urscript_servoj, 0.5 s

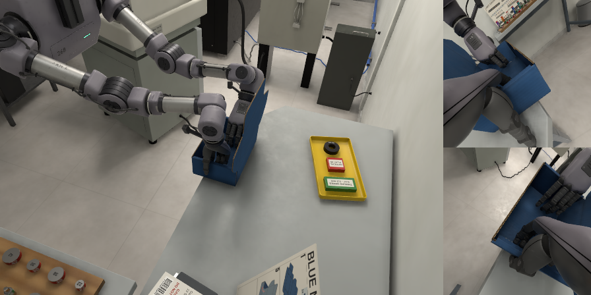R joints 57 -18 38 0 -94 -76, 635 -97 835, 0 -46 -89, -1 89 -46, 27, tips 16 34 121, 23 75 125, 5 77 124, -11 40 61, -27 38 55. L joints 51 -3 50 37 -95 -81, 636 126 815, 1 -3 -100, -2 100 -3, 96, tips 15 12 123, 26 -106 124, 5 -106 125, -16 -106 122, -40 -102 103. Torso joints 391. Base. Camera 982 -754 1695, -29 64 -71, 91 42 1
servoj([1.0010, -0.3084, 0.6567, -0.0025, -1.6452, -1.3249]) # right
rq_move(184) # right
set_thumb([0.016, 0.034, 0.121]) # right
set_index([0.023, 0.075, 0.125]) # right
set_middle([0.005, 0.077, 0.124]) # right
set_ring([-0.011, 0.040, 0.061]) # right
set_little([-0.027, 0.038, 0.055]) # right
servoj([0.8832, -0.0589, 0.8661, 0.6428, -1.6610, -1.4156]) # left
rq_move(0) # left
set_thumb([0.015, 0.012, 0.123]) # left
set_index([0.026, -0.106, 0.124]) # left
set_middle([0.005, -0.106, 0.125]) # left
set_ring([-0.016, -0.106, 0.122]) # left
set_little([-0.040, -0.102, 0.103]) # left
set_torso([0.391])
set_base([0.000, 0.000, 0.0000])

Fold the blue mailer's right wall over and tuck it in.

servoj([0.9925, -0.3262, 0.6581, -0.0294, -1.6498, -1.3143]) # right
rq_move(235) # right
set_thumb([0.017, 0.054, 0.114]) # right
set_index([0.022, 0.066, 0.123]) # right
set_middle([0.005, 0.068, 0.122]) # right
set_ring([-0.012, 0.043, 0.056]) # right
set_little([-0.027, 0.040, 0.051]) # right
servoj([0.8666, -0.0794, 0.8561, 0.5720, -1.6617, -1.4106]) # left
set_index([0.026, -0.105, 0.125]) # left
set_middle([0.005, -0.106, 0.127]) # left
set_torso([0.389])
set_base([0.000, 0.000, -0.0004])
